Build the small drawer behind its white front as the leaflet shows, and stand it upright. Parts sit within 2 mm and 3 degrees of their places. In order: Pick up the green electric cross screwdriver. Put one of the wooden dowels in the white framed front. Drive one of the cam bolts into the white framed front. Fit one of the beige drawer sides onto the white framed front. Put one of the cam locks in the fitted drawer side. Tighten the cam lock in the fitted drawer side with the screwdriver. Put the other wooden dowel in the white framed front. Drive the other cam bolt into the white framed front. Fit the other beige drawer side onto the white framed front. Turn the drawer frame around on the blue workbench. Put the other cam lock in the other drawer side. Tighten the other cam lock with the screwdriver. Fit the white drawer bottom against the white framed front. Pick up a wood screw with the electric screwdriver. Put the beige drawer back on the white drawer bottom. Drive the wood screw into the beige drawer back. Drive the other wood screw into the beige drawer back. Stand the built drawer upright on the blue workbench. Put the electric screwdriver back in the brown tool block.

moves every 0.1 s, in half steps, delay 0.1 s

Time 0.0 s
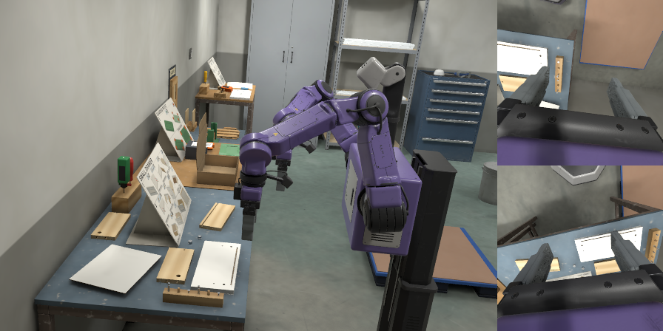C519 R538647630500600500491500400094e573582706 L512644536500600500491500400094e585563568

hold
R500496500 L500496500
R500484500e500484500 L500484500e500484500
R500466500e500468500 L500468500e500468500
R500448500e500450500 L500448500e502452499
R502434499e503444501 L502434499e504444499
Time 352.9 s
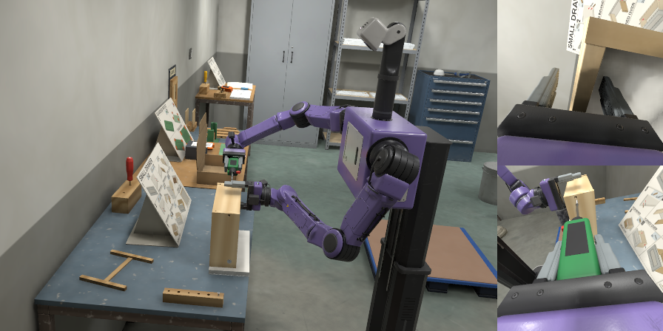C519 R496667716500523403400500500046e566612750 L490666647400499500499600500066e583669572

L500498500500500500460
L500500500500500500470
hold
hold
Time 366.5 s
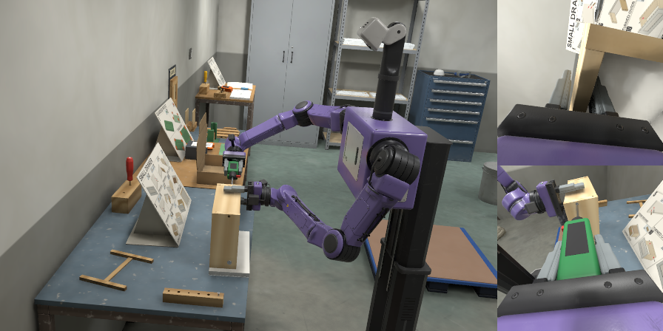C519 R496666703501524403400500499046e569611752 L490666646400500500500600500044e583669572

R498450537508496509500 L502498499500500500500
R497422509513494513500
R496426491512494511500 L501498497e467486486
L502500499e435468473
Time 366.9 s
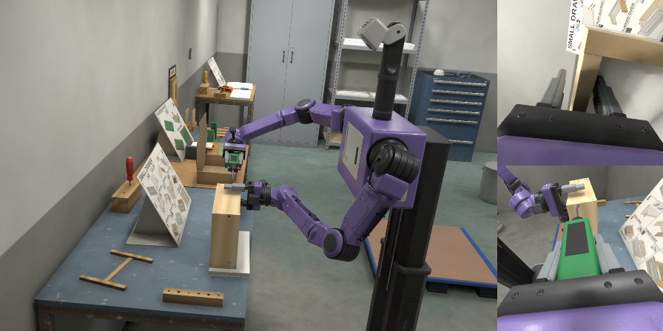C519 R496659709501528404400496498046e570609753 L490665647400500500500600500045e583669572

Le408450465
R500496500 Le401436469
Le403428475
Le405420486
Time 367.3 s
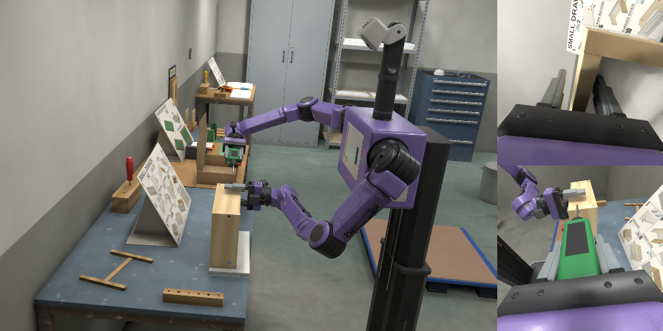C519 R496655708501530405400494497046e572607754 L490665647400499500499600500045e571663567

Le410412494
Le415406505
Le422400513
Le430398524
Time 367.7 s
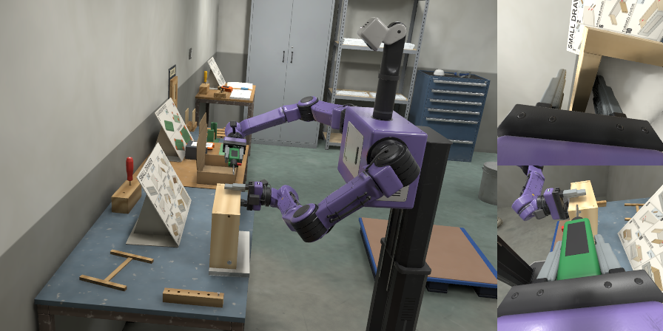C519 R496655708501530405400494497046e573607754 L490666647400499500499600500045e556649565

Le439394531
Le449394543
Le459394551
R499474491505498504500 L523498499e471408547
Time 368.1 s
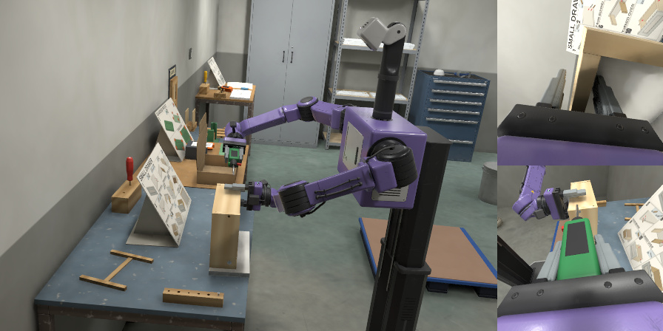C519 R496655708502530405400494497046e573607754 L490666647400499500499600500045e546633569

R497440481512494511500 L561498498
R493408464522492519500 L597498499
R493398449528488525500 L618498497
R491404432531486530500 L611490487505494497500
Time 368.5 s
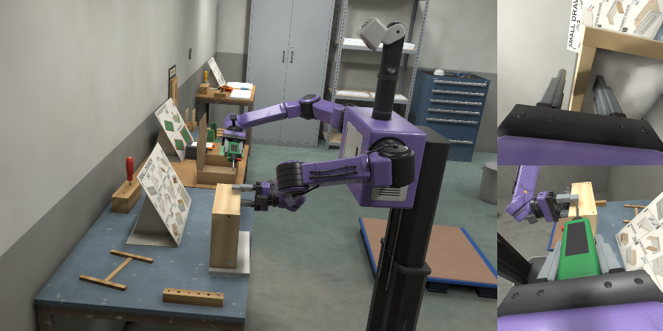C519 R495647705502538407401488493046e574604755 L499665647400500500500600500045e542620577

R488416424532486531500 L591478471511488491500
R486428416532486531500 L561462451518480483500
R485434414534486530500 L533450433523474477500
R485438412534486530500 L515440421528470474500e486430449
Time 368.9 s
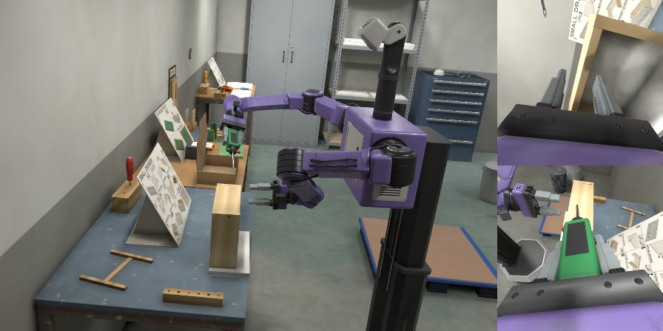C519 R493633693501555416405474482046e575598756 L513662642400505494505600506045e541612582

R484440410535486532500e477476484 L507436416532470472500e489430433
R484444410535486532500e461458470 L503438414532468472500e491432424
R484450410535484532500 L503442417532468472500e497438416
R485458412534484530500 L500450416530468473500e503452414
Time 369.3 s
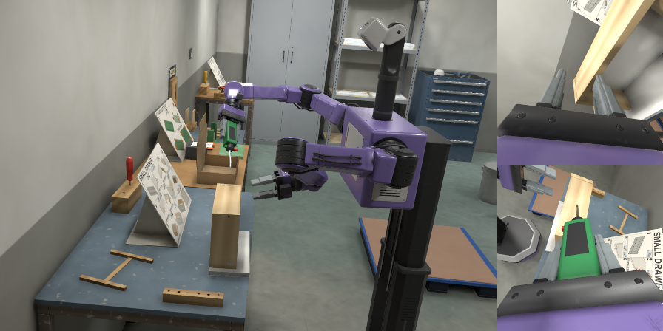C519 R490624679497570429413464468046e570593752 L514652628405522480518596524045e539601572

R483466413533486529500 L502458415532468472500e508466404
R485474412533486529500 L500466412532468472500e514476397
R483480413530488528500 L500474412532468472500e519486394
R485486412530486528500 L500480412532470472500e527500391
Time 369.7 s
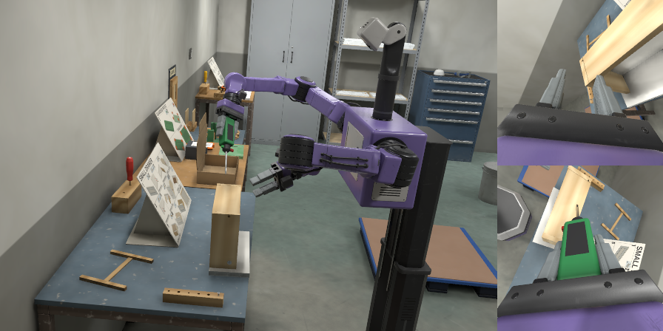C519 R488619665490582443422458453046e562584745 L514646614414541470526586543045e540595557

R485492412530488528500 L500488412530468473500
R484498410530486528500 L500494412530468473500
R483500408531488530500 L498496410530468473500
R483502408531486530500 L498498410532470472500
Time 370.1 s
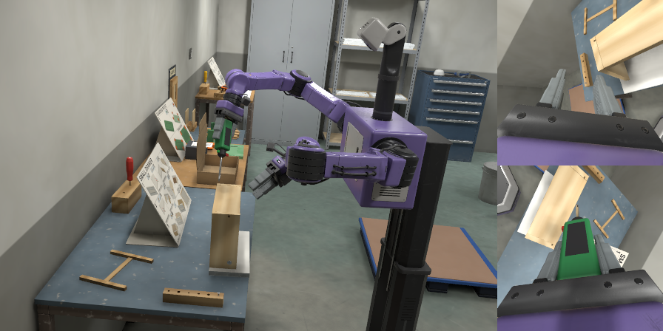C519 R485619650480588457433456440046e555577735 L514644600428559465529573562045e545596540

R485502407533488529500 L498498410532470472500
R485502407532486527500 L500498412530470473500
R483500408532488527500 L501498413530468473500
R483500408530486528500 L499498415530468473500
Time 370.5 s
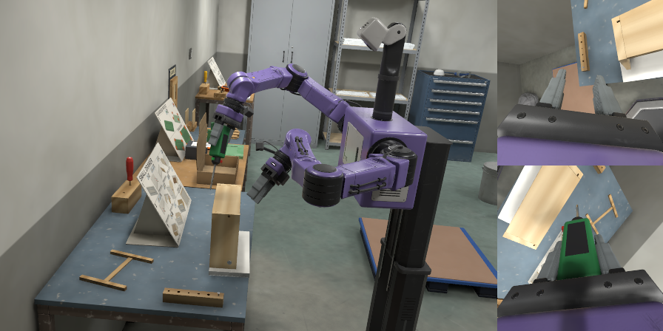C519 R482619635469591472445459428046e549570721 L514644586444576466528555579045e554603523

R484500410530486528500 L500496416529468471500e564536437
R483500408530486528500 L500496416529468471500e562530445
R483498408530488528500 L500496416529470471500
R487500425525490524500 L500496416532470472500
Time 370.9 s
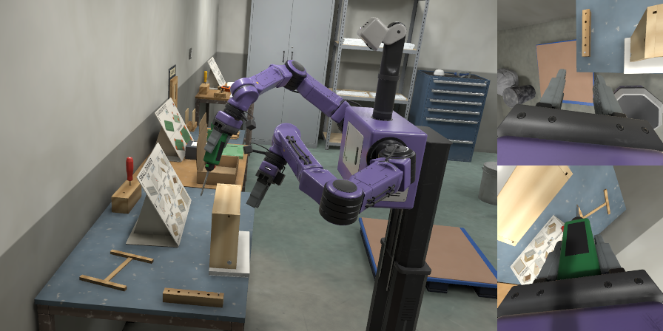C519 R479620620457589485456465417046e545565703 L514643572463589472520537591045e564609512

R492498455 L500494416532470472500
L501494418532468472500
L502492422530468473500
L500492423529468471500
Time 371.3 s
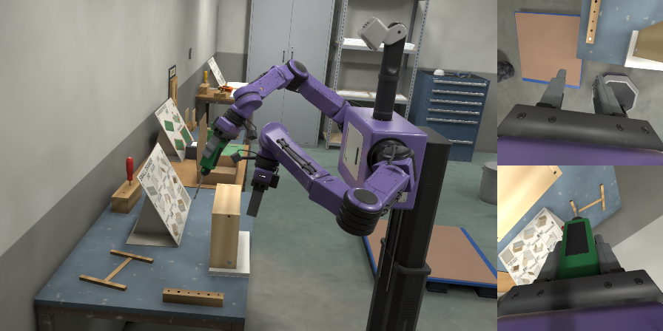C519 R478620612450586491462469413046e545563691 L514643558482597484508518598045e574611506

R499498503500500500500 L499490422529470471500
L498494435523476477500
R501498497 L499496458516484487500
hold
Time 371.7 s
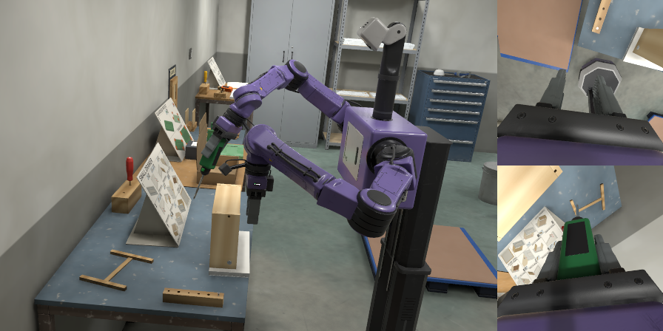C519 R477620613450586491462469413046e545563691 L513641547498600498494502600045e580610502

L502498499
hold
hold
hold
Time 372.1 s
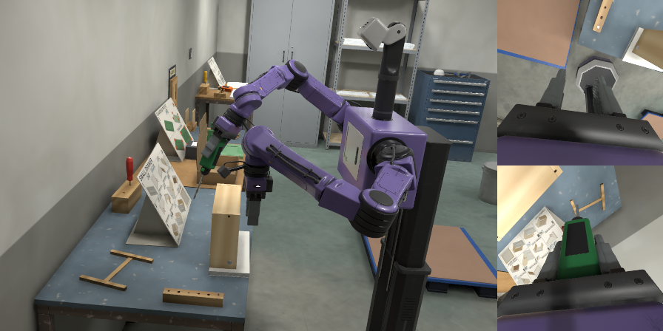C519 R477620613450586491462469413046e545563691 L513641546499600499491500600045e581610502

hold
B500500505
B500500517
L503498501 B500500535
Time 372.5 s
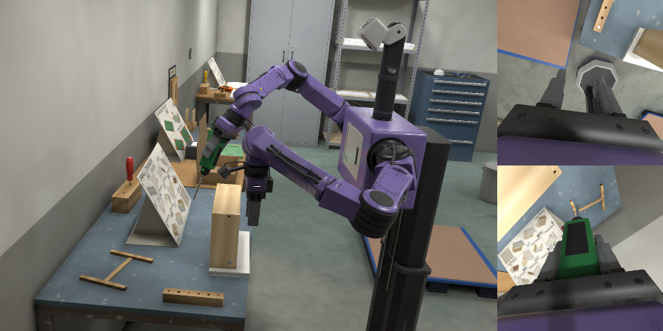C519 R477620612450586491463469412046e545563691 L514641545499600499491501600045e581610501

R504496495 B500500552
L504500492 B500500565
B500500573
B500500575
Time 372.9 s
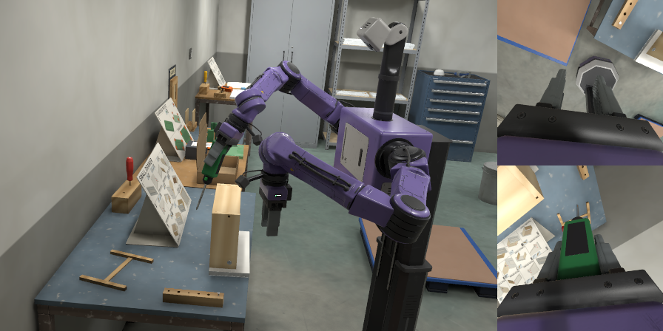C519 R481620590452586484476469408046e538563680 L527641529500600499477501597045e597610497

R503498501 L503498501 B500500571
B500500562
B500500550
R499498503 L499500503 B500500533
